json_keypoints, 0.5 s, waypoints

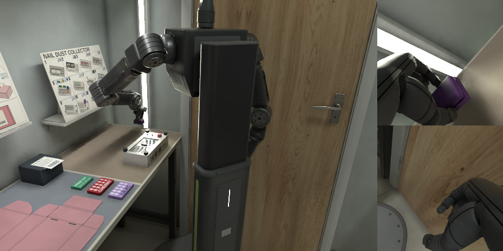R 124 -212 525, -13 22 -97, 89 -41 -22, 22, tips 12 15 104, 13 64 105, 5 37 62, -9 34 55, -18 33 49. L 576 98 841, 21 9 -97, -69 72 -9, 20, tips 13 -16 104, 12 -59 105, 6 -38 53, -8 -35 48, -18 -35 43. Base. Camera -882 587 1400, 81 -46 -36, -48 -88 2
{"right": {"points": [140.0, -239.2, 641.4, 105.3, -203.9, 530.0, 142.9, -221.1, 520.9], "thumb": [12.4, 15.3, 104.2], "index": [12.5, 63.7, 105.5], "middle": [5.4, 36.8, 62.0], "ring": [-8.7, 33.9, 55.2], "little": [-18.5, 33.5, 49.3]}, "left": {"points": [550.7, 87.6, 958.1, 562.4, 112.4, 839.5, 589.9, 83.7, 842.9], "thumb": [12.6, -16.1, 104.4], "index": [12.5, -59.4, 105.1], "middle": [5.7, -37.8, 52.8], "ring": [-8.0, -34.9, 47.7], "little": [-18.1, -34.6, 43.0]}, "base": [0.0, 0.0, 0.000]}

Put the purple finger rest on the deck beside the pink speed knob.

{"right": {"points": [140.2, -239.2, 641.2, 105.3, -203.9, 529.9, 143.0, -221.1, 520.7], "thumb": [12.3, 15.3, 104.2], "index": [12.5, 63.8, 105.5], "middle": [5.4, 36.1, 61.9], "ring": [-8.7, 34.0, 55.4], "little": [-18.0, 33.6, 48.7]}, "left": {"points": [426.9, 93.9, 984.2, 442.5, 113.5, 866.2, 459.4, 95.6, 868.1], "thumb": [13.7, -32.0, 101.3], "index": [14.5, -44.4, 101.1], "middle": [5.7, -37.9, 52.8], "ring": [-8.9, -35.6, 46.9], "little": [-18.1, -35.4, 42.2]}}
